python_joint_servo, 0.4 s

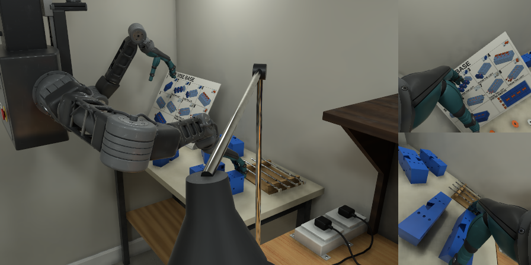R joints 27 88 -44 125 50 -51 52, 470 -376 53, 0 0 -100, 100 -3 0, 96, tips 15 -20 119, 21 113 120, 3 111 123, -13 111 119. L joints 51 19 -15 107 24 -115 21, 580 224 270, 0 0 -100, -100 0 0, 96, tips 15 12 123, 21 -106 124, 4 -106 125, -13 -107 122. Torso joints 355. Base. Camera -179 -1207 595, 52 78 -34, 83 -56 0
right.servo_j([0.477, 1.528, -0.762, 2.177, 0.872, -0.898, 0.905])
right.gripper.move(0.096)
right.move_thumb(0.015, -0.020, 0.119)
right.move_index(0.021, 0.113, 0.120)
right.move_middle(0.003, 0.111, 0.123)
right.move_ring(-0.013, 0.111, 0.119)
left.servo_j([0.897, 0.337, -0.260, 1.872, 0.424, -2.007, 0.373])
left.gripper.move(0.096)
left.move_thumb(0.015, 0.012, 0.123)
left.move_index(0.021, -0.106, 0.124)
left.move_middle(0.004, -0.106, 0.125)
left.move_ring(-0.013, -0.107, 0.122)
torso.move(0.355)
base.move(0.000, 0.000, 0.000)

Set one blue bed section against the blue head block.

right.servo_j([0.513, 1.562, -0.724, 2.201, 0.953, -0.936, 0.874])
right.move_thumb(0.014, -0.005, 0.123)
right.move_index(0.021, 0.105, 0.123)
right.move_middle(0.004, 0.104, 0.124)
right.move_ring(-0.012, 0.108, 0.120)
